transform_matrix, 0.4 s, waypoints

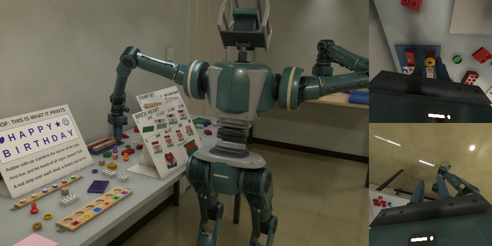R 339 -300 345, 1 1 -100, -88 -48 -1, 31. L 52 672 43, -1 1 -100, -26 -97 0, 26. Base. Camera -1436 -426 633, 87 41 -27, 43 -90 2
right matrix: 0.481 -0.877 0.009 0.339 -0.877 -0.481 0.009 -0.300 -0.004 -0.012 -1.000 0.345; gripper: 0.031
left matrix: 0.967 -0.256 -0.010 0.052 -0.256 -0.967 0.007 0.672 -0.011 -0.005 -1.000 0.043; gripper: 0.026
base: 0.000 0.000 0.000

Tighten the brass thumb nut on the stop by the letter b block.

right matrix: 0.481 -0.877 0.009 0.339 -0.877 -0.481 0.009 -0.301 -0.003 -0.012 -1.000 0.345
left matrix: 0.693 -0.721 -0.011 0.050 -0.721 -0.693 0.011 0.670 -0.015 0.000 -1.000 0.043; gripper: 0.023
